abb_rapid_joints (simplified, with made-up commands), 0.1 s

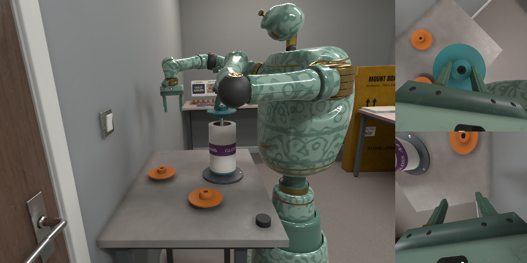R joints 119 52 -114 94 -107 102 -71, 494 -311 289, 0 1 -100, 98 -21 0, 66. L joints 92 8 -74 124 106 -99 -106, 301 -104 323, 15 -47 -87, -95 -32 0, 42. Torso joints 379. Base. Camera 580 888 504, -16 -95 -27, -98 18 -4
T_ROB_R: MoveAbsJ [119.4,51.9,-113.6,94.4,-107.1,102.1,-70.9], v10, fine, tool0;
T_ROB_R: g_MoveTo 65.7;
T_ROB_L: MoveAbsJ [92.2,7.9,-74.4,123.8,106.2,-99.3,-106.1], v10, fine, tool0;
T_ROB_L: g_MoveTo 42.2;
Set_torso [378.7];
Set_base [0.0,0.0,0.0];

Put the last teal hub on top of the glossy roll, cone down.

T_ROB_L: MoveAbsJ [90.3,8.3,-75.7,124.4,103.7,-98.8,-106.4], v80, fine, tool0;
T_ROB_L: g_MoveTo 36.9;
